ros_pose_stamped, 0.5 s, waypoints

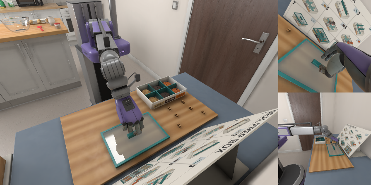R 815 -241 68, 0 0 -100, 99 -10 0, 21, tips 15 30 120, 23 66 122, 6 66 122, -8 31 75, -18 31 67. Base. Camera 1093 -429 511, -62 47 -63, 60 80 0
pose: {position: {x: 0.8150, y: -0.2413, z: 0.0679}, orientation: {x: -0.742, y: -0.670, z: -0.001, w: 0.003}}
gripper: {position: 0.0214}
thumb: {thumb_x: 0.0152, thumb_y: 0.0295, thumb_z: 0.1205}
index: {index_x: 0.0235, index_y: 0.0657, index_z: 0.1221}
middle: {middle_x: 0.0063, middle_y: 0.0662, middle_z: 0.1216}
ring: {ring_x: -0.0085, ring_y: 0.0306, ring_z: 0.0749}
little: {little_x: -0.0178, little_y: 0.0310, little_z: 0.0672}
base: {forward: 0.0000, left: 0.0000, turn_left: 0.000}

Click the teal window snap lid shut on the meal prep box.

pose: {position: {x: 0.8155, y: -0.2401, z: 0.0680}, orientation: {x: -0.741, y: -0.671, z: -0.001, w: 0.001}}
gripper: {position: 0.0279}
thumb: {thumb_x: 0.0152, thumb_y: 0.0262, thumb_z: 0.1218}
index: {index_x: 0.0235, index_y: 0.0690, index_z: 0.1227}
middle: {middle_x: 0.0063, middle_y: 0.0693, middle_z: 0.1225}
ring: {ring_x: -0.0086, ring_y: 0.0312, ring_z: 0.0777}
little: {little_x: -0.0181, little_y: 0.0324, little_z: 0.0705}
base: {forward: 0.0000, left: -0.0001, turn_left: 0.000}
